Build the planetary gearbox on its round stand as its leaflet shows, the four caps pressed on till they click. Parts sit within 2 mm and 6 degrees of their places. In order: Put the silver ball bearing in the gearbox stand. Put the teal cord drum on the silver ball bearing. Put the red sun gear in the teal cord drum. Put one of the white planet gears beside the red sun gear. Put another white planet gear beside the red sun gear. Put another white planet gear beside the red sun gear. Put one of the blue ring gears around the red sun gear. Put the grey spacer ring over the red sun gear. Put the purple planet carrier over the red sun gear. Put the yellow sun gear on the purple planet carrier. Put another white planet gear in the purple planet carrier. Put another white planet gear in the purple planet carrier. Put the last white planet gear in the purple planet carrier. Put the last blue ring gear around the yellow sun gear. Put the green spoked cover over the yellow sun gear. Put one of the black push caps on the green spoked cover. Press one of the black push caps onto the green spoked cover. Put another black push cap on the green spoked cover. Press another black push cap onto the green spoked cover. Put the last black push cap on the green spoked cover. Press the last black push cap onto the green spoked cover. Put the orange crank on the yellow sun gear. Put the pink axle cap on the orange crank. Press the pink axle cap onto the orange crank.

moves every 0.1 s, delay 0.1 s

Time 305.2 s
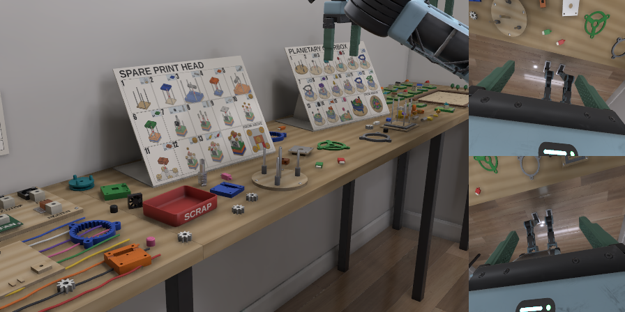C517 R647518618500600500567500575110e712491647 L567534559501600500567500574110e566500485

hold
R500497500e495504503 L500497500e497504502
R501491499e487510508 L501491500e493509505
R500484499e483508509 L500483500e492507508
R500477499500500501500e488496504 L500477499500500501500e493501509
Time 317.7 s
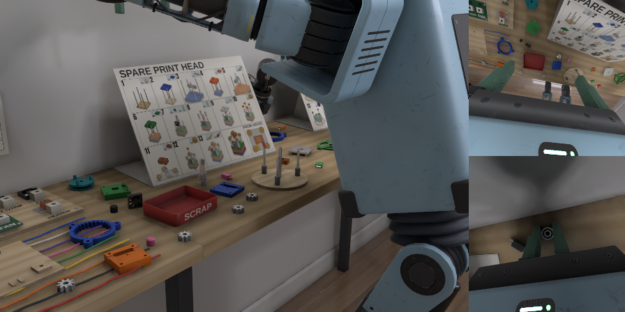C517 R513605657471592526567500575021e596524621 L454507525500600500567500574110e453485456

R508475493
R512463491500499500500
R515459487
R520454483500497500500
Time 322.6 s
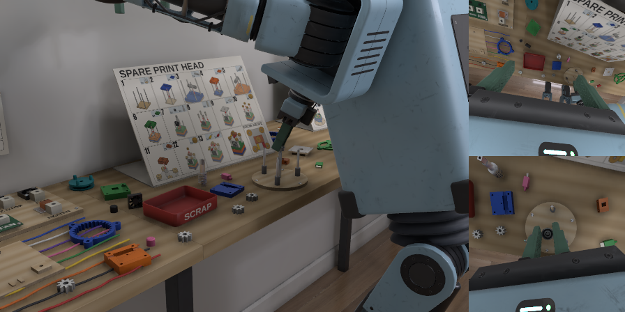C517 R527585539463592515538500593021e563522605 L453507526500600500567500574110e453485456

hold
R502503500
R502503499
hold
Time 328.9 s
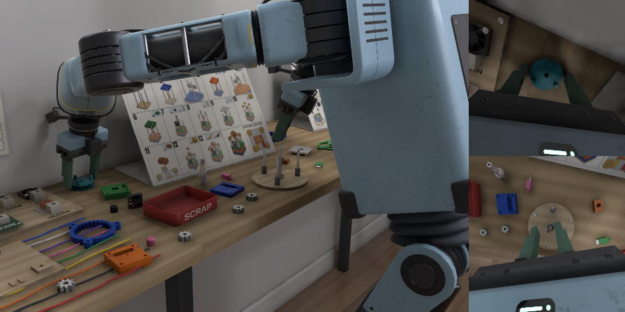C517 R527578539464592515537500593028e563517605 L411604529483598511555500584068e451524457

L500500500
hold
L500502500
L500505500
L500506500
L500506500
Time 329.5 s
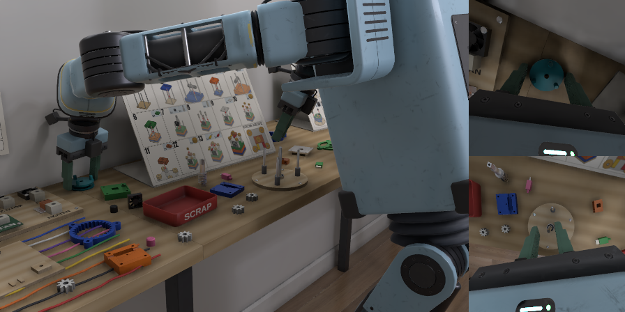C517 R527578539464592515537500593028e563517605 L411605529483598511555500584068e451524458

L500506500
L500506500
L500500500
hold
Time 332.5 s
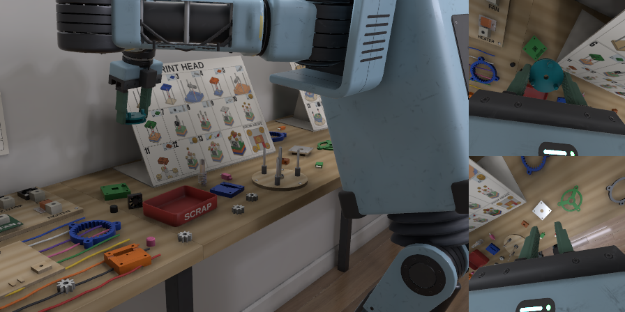C517 R559545603492599506588504547028e635501623 L448564521483598512558500581056e450505438

R522476545496515495500e515495495 L559512519500501500500
R517481536497511496500e508496497 L559512519500501500500
R509490520499506498500 L559513519500502499500
R503497507500502499500 L559513519500502499500
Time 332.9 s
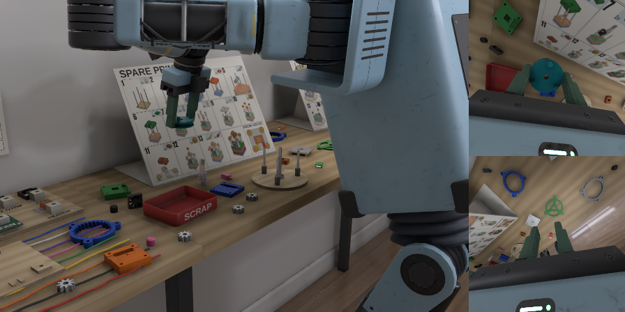C517 R568534622499600500596501526028e643500620 L474568529483598512560500580056e449506453

L558511519
L558512518500501500500
L558513519500502500500
L557512518
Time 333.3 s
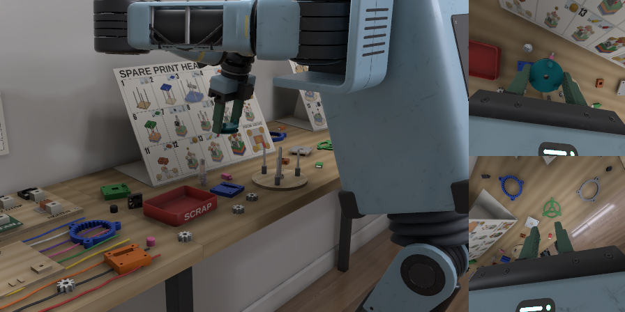C517 R569533623500600500597500525028e643500620 L500574537484598513562500579056e454510476

L549510516
L538507512500501500500
L522504506
hold
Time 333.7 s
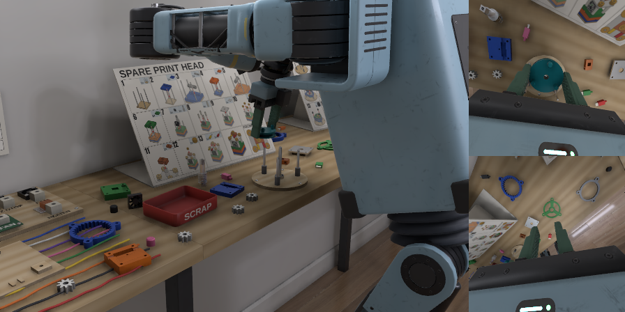C517 R569533624500600500597500525028e643500620 L521578544484598512563500578056e465515496

hold
L499500500
B499500500
B492500499
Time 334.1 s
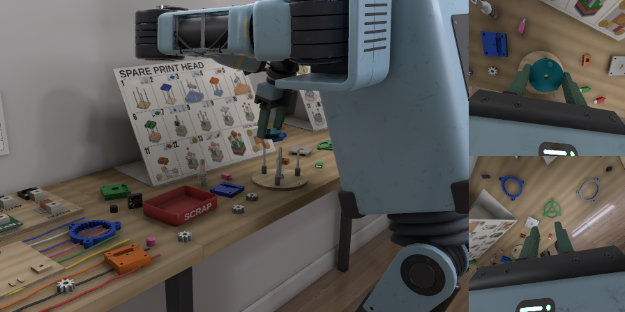C517 R569533623500600500597500525028e643500620 L523578544484598513563500577056e466515497

B483501498
B479501497
L502498498501500500500 B486501498
hold
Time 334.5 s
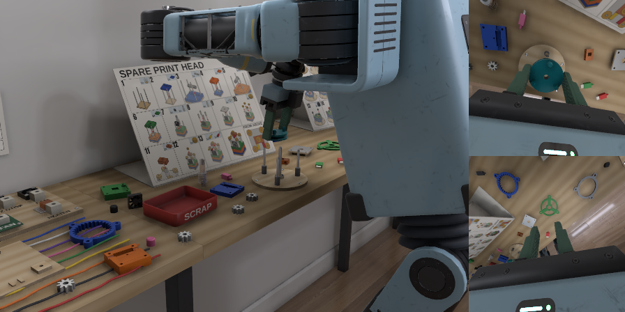C517 R574534620500600500597500524028e647500616 L527579540485598513564500577056e470515494

hold
hold
hold
hold
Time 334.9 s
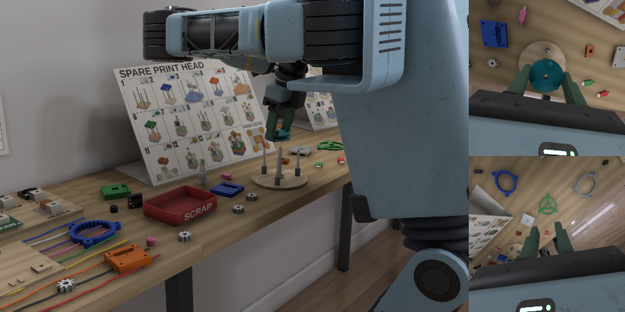C517 R574534619500600500597500524028e648500615 L527579540485598513564500577056e470515493

L501500499
hold
hold
hold
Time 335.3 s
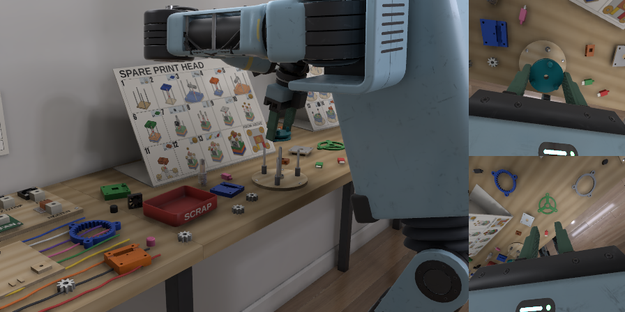C517 R575533619500600500597500524028e648500615 L528578540485598513564500577056e470515493

L501504499
L501508498
L501506499500501500500
hold
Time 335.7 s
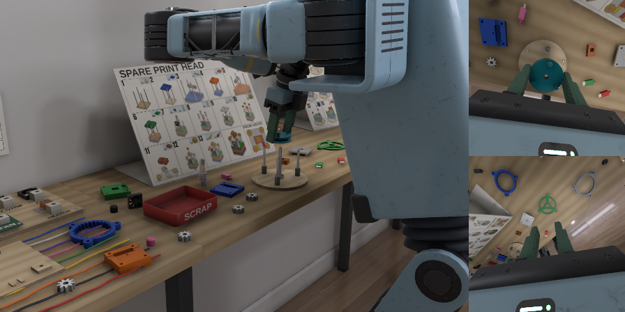C517 R575533619500600500597500524028e648500615 L528580539485598513564500577056e471516493

hold
hold
L501503497500499500500
L502506494499499500500
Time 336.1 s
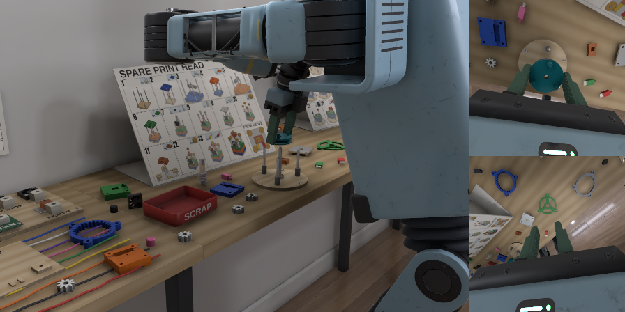C517 R575533619500600500597500524028e648500615 L528581539485598513564499577056e471517493

L501505495
hold
L500500500
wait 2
L500502500
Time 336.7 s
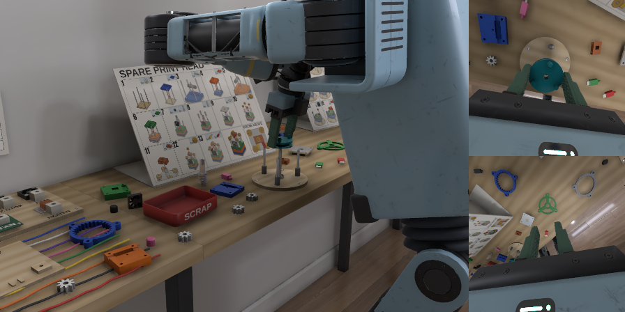C517 R575533619500600500597500524028e648500615 L529582537485598512564500577056e471518493

L500505500
L500506501500501500500
L500506501
L500505500500501500500
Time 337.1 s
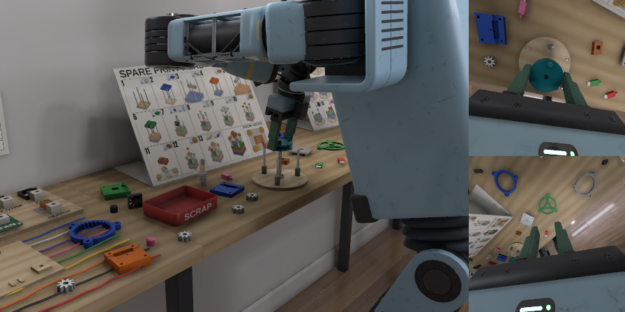C517 R575533619500600500597500524028e648500615 L529584538485598513564500576056e471519493

hold
hold
hold
L500513500
L500526500
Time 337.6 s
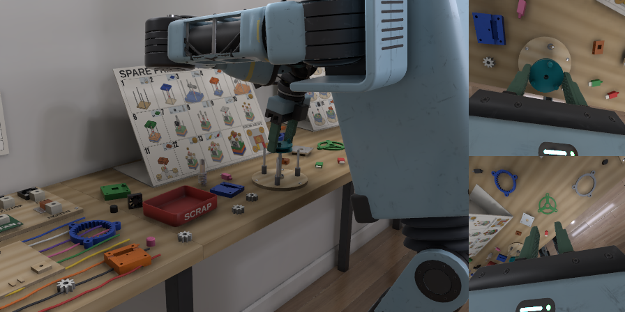C517 R575533619500600500597500524028e648500615 L529585538485598513565500576056e471519493

L500533500
L500531500
L500524500
L500514500
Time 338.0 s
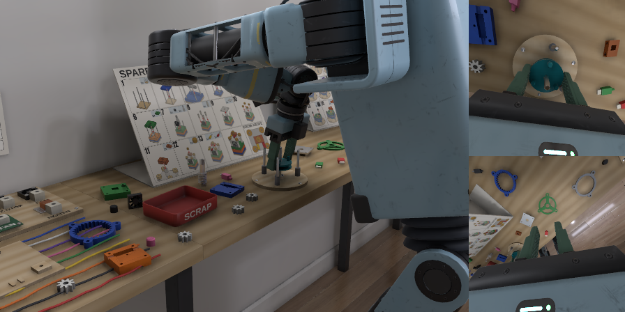C517 R575533619500600500597500524028e648500615 L529598538485598513565500576056e472527492

L500506500
hold
hold
hold
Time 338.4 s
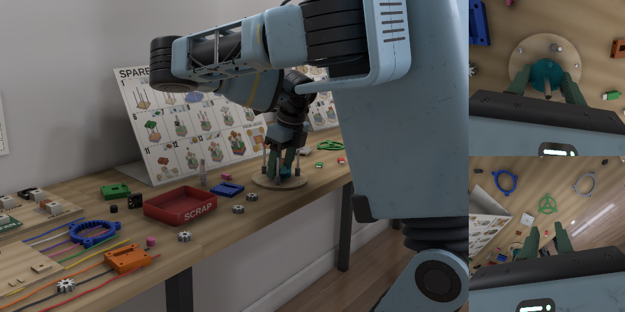C517 R575533619500600500597500524028e648500615 L529601538485598513565500576056e473529492

L500500500500500500510
L500500500500500500508
hold
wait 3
L500498500
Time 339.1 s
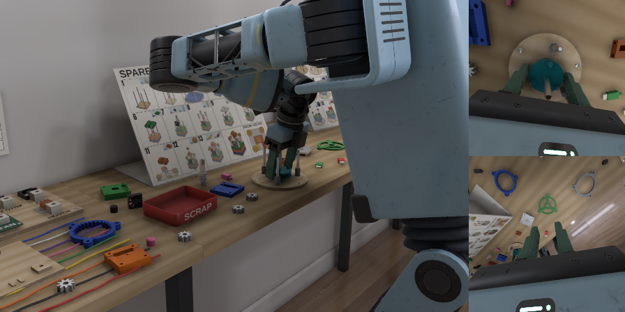C517 R575533619500600500597500524028e648500615 L529601538485598513565500576064e473529492

L500487500
L500474500
L500464500
L500459499
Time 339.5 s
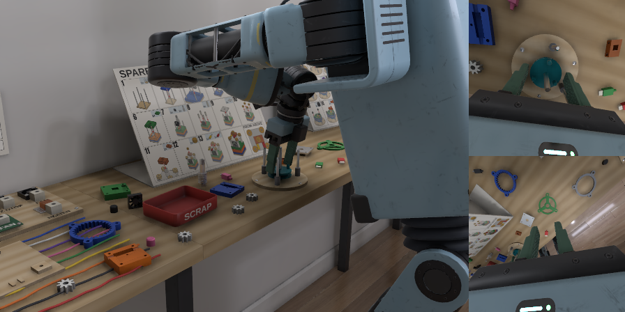C517 R575533619500600500597500524028e648500615 L529596538485598513565500576064e472526492

L500462500
L500470500
L500484500
L500495500
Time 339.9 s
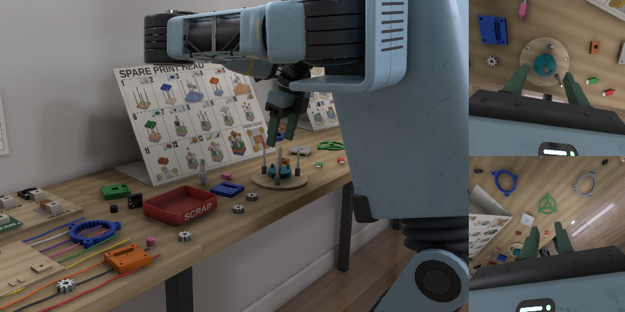C517 R575533619500600500597500524028e648500615 L529580538485598513565500576064e470517493

hold
hold
L486494491500498499500
L471488480499497499495
L459483472499496498500
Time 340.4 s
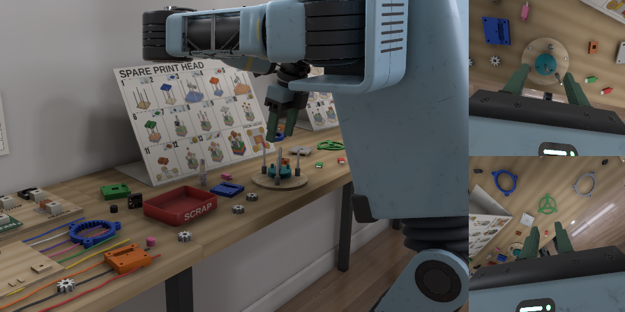C517 R575534619500600500597500524028e648500615 L527578536485598513564500577064e468515490

L454482469499496498494
L452480467499495498500
L452480467498495498497
L452480467498495497500
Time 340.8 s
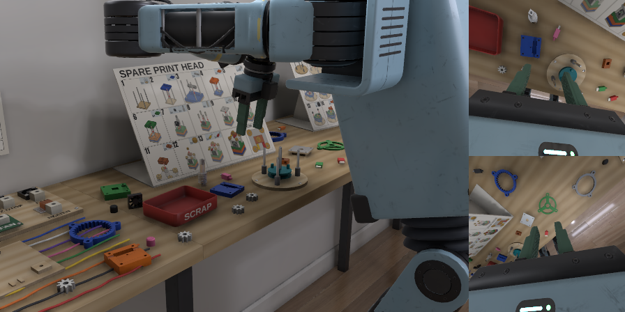C517 R575533619500600500597500524028e648500615 L508570523487599511559499581056e457510467

L452480467498495498497e494487436
L452480467498495498500e499488437
L452480467499495498497e505491441
L452481467499495498500
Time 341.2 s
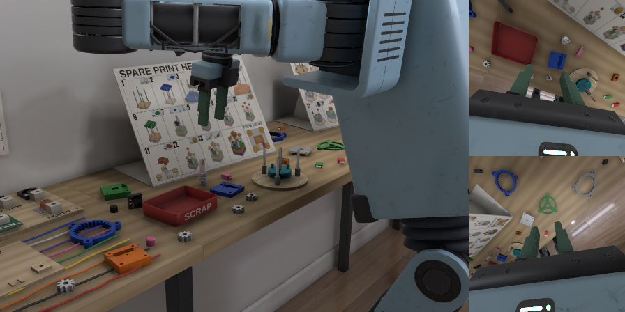C517 R575533619500600500597500524028e648500615 L487561509490599507553499585050e454505438

L451480468498495498497
L451480468498495498500
L452480467498495498497
L452480467498495498500
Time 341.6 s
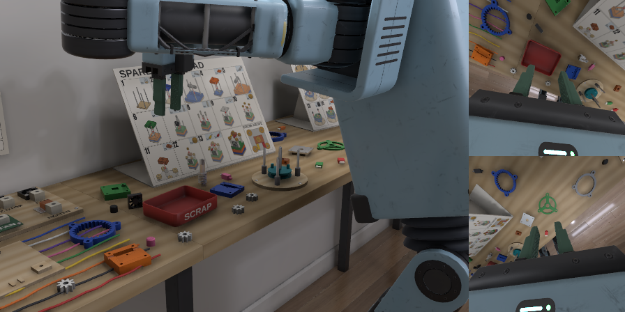C517 R575533619500600500597500524028e648500615 L465553495493600505547498588044e458504416

L452480467499496498497
L452480467499496498500
L452480467498495498497e506494489
L452480468498495498500
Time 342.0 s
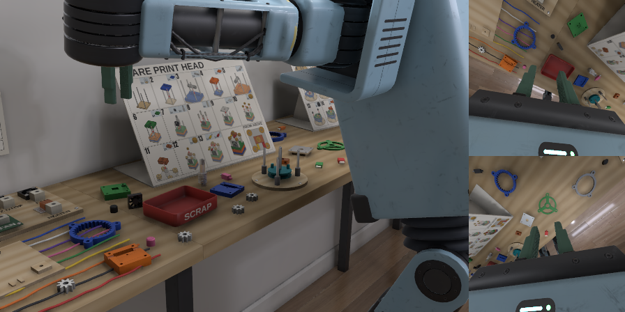C517 R575533619500600500597500524028e648500615 L444544481497600503541498591038e463504405

L453481469498495499500
L458484472498496499500
L466486478499497499500
L481492488499498500500
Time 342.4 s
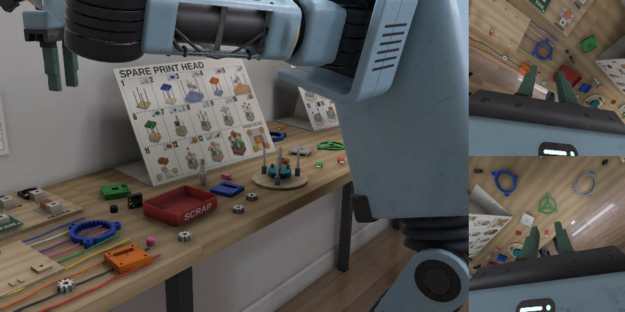C517 R575533619500600500597500524028e648500615 L425536468500600501534499594035e463502404

L494497497499499501497
L500500501500500501497
hold
hold
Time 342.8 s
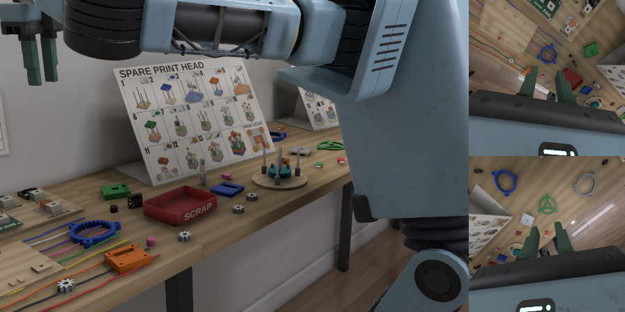C517 R575533619500600500597500524028e648500615 L420534464500600500533500595032e463502405

hold
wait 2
L499500501
hold
L500500501
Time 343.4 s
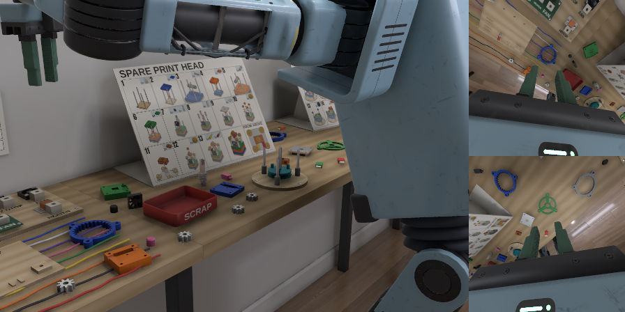C517 R575533619500600500597500524028e648500615 L420534465500600501533499595032e463502405

hold
hold
R501500505500510500500
R503500510501520499500
R504499513501526498500
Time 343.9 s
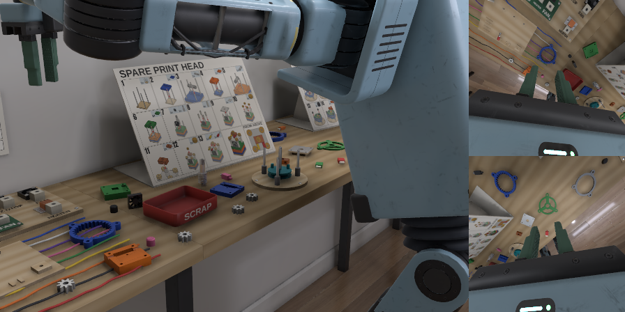C517 R575533619500600500598500519028e648500615 L420534465500600501533499595032e463502405

R504499513501529498500
R505499514501530499500
R505500514501530499500
R505499515501530498500
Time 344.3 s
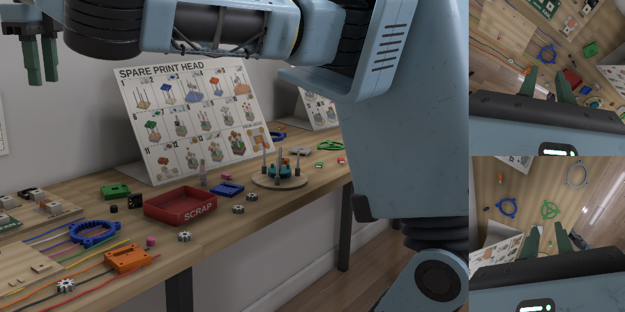C517 R577533625503600501597497477028e648500615 L420534465500600501533499595032e463502405

R504499515501531498500
R504499514501531499500
R504500514501530499500e499496500
R505499514501530498500
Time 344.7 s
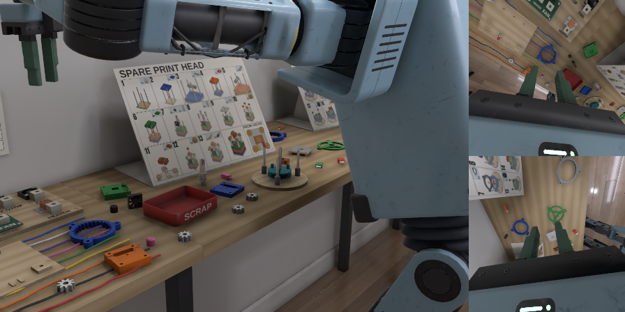C517 R579533631506600501577496436028e647500615 L420534465500600501533499595032e463502405

R505499514501531498500
R504499514501531499500
R504499514501530499500
R504499514501530499500
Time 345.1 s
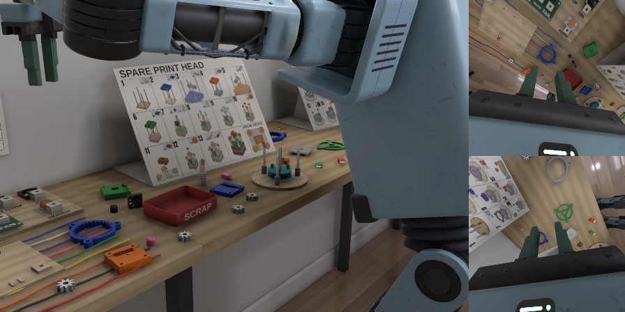C517 R581532638508600498540495408028e646499616 L420534465500600501533499595032e463502405

R504499514501531498503
R504499514501531498500
R504500514501530498500
R504500514501530499500e498495500
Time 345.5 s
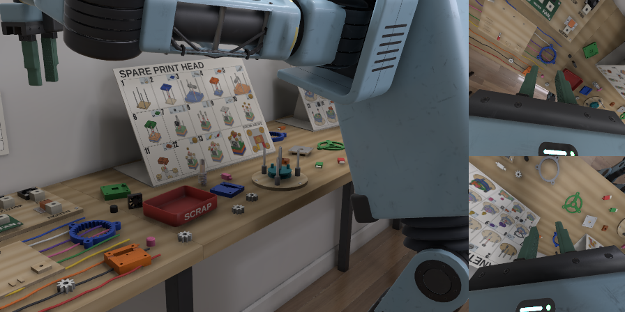C517 R583532644510599496495496400031e644499616 L420534465500600501533499595032e463502405

R504499514501530499500e498496500
R505498514501530499500e496497501
R505500514501531498500
R504499514501531499500
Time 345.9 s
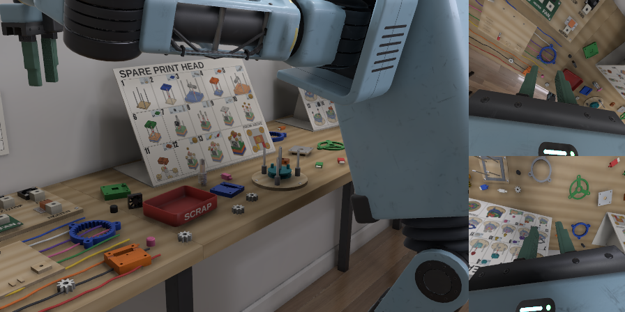C517 R585532650509599492452498413031e643498616 L420534465500600500533500595032e463502405

R503501513500530499500
R503499513499530500500
R503498513499530501500
R503499514498531501500
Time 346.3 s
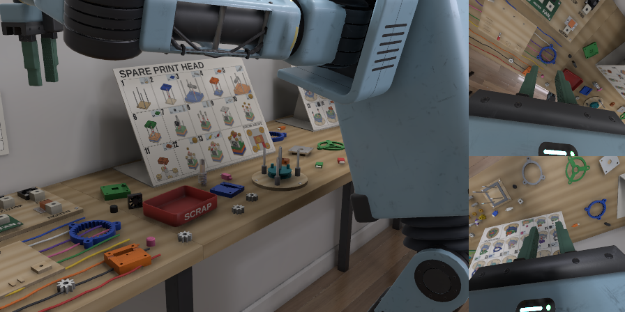C517 R586532655507599489418499443031e641498617 L420534465500600501533499595032e463501405

R502499514498531501500
R502499514498530501500
R503499514499530501500
R503500514499530501500
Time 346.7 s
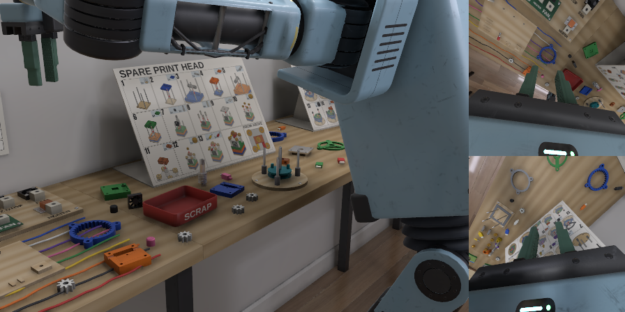C517 R587531661499599484401497486031e639498617 L420534465500600501533499595032e463501405

R503499515499530501500
R502499515498531502500
R502499515498531502500e499496500
R503499515498530501500
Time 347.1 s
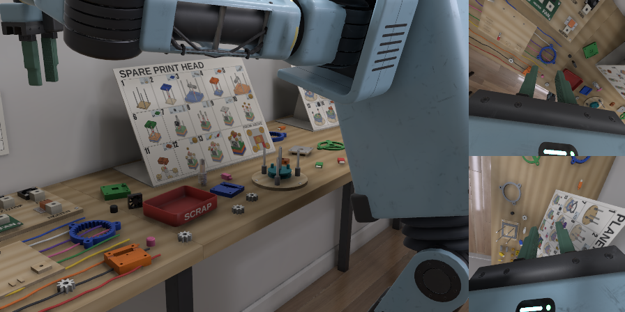C517 R589531668490598485405495532031e639498617 L420534465500600501533499595032e463501405

R503498515499530501500
R503500515499531501500
R503499515498531501500
R503499515498530501500
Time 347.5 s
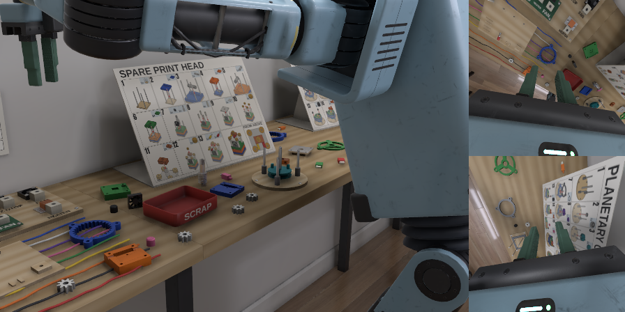C517 R590530674482598489429495571031e638497617 L420534465500600501533499595032e463501405

R503499516498530501500
R503499516498531501500
R503499516499531501500
R504499516499530501500
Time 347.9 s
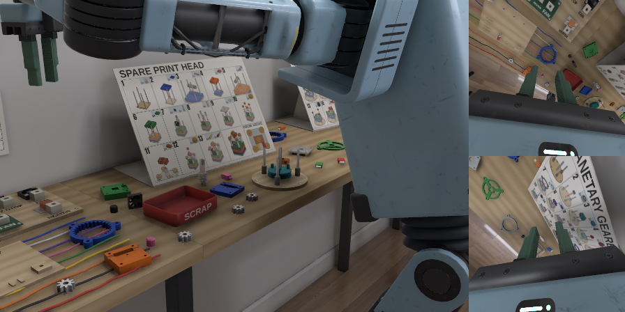C517 R591530681477597495469497595031e637497618 L420534465500600501533499595032e463501405

R504499515498529502500
R503499514498527501500
R503500512499523501500
R502500507500513500500
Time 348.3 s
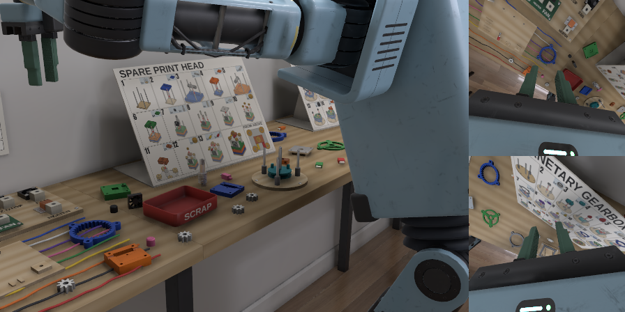C517 R593530688476597503512500599031e636496618 L420534465500600501533499595032e463501405

R501500502500504500500
R500500500
hold
hold
B500498500
